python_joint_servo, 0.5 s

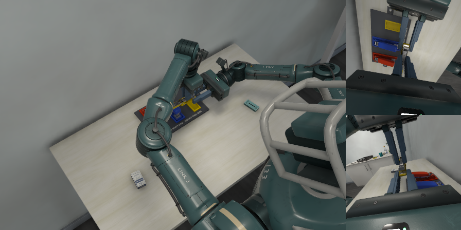R joints 70 40 -88 76 -2 54 -108, 531 -48 127, 1 100 0, 100 -1 1, 18. L joints 101 3 -93 61 -79 93 -33, 532 -18 162, 0 -1 -100, -100 0 0, 8. Torso joints 256. Base. Camera -68 467 1124, 47 -34 -81, -59 -81 -1
right.servo_j([1.217, 0.700, -1.528, 1.320, -0.041, 0.940, -1.881])
right.gripper.move(0.018)
left.servo_j([1.761, 0.058, -1.618, 1.063, -1.378, 1.621, -0.568])
left.gripper.move(0.008)
torso.move(0.256)
base.move(0.000, 0.000, 0.000)

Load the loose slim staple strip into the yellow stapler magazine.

right.gripper.move(0.014)
left.servo_j([1.758, 0.058, -1.619, 1.069, -1.380, 1.617, -0.563])
left.gripper.move(0.006)
